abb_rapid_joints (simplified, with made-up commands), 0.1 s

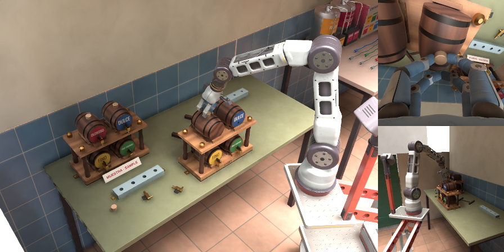R joints 24 7 111 -7 44 -71, 763 -235 307, 26 -21 -94, 63 77 0, 17, tips 18 -17 145, 18 16 145, -18 5 141, -18 -5 141. Torso joints 365. Base. Camera 925 1134 1329, -5 -78 -63, -100 6 0
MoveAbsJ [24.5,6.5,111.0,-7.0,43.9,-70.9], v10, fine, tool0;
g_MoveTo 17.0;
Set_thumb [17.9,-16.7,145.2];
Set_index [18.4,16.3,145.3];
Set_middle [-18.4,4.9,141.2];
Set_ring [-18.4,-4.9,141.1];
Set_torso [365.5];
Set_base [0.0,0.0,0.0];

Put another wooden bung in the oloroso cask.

MoveAbsJ [24.3,6.3,111.4,-7.5,43.2,-70.5], v20, fine, tool0;
g_MoveTo 2.5;
Set_thumb [18.2,11.4,130.8];
Set_index [18.4,-22.5,122.7];
Set_middle [-18.4,-20.1,125.3];
Set_ring [-18.4,19.5,125.0];
